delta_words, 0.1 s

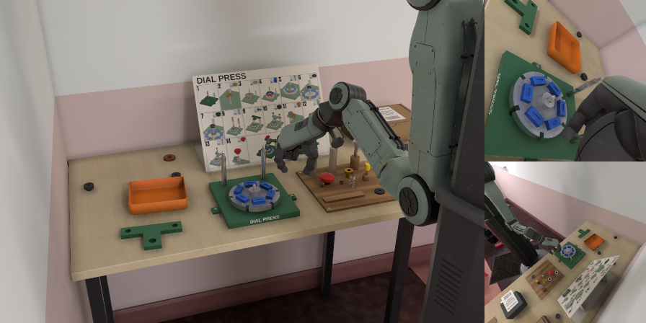R 133 692 1255, 6 96 26, -97 0 23, 23, tips 19 27 149, 19 86 150, 8 52 90, -13 48 79. Base. Camera 1588, -1 47 88, 100 1 0

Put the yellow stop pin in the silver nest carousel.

R right 36 up 5 away 20 tipnear 3 cw 9 open 1t500500500i500500500m500500500r500500500 B500500500
